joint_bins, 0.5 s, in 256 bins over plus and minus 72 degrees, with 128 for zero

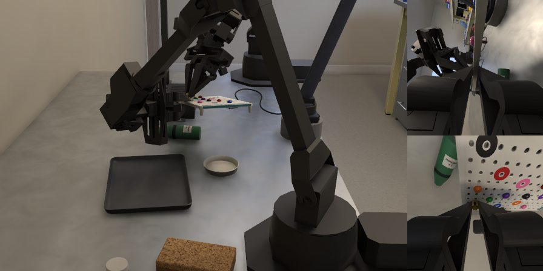R joints 74 21 91 -32 32 65, 272 59 129, 45 52 -73, -57 79 22, 9. L joints 29 24 113 78 87 -39, 279 123 126, -57 -80 -18, -1 22 -97, 6. Camera 213 1078 479, 2 -91 -41, -100 -3 0

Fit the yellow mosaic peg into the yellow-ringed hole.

128 128 127 130 129 125 91 128 128 128 128 128 128 0
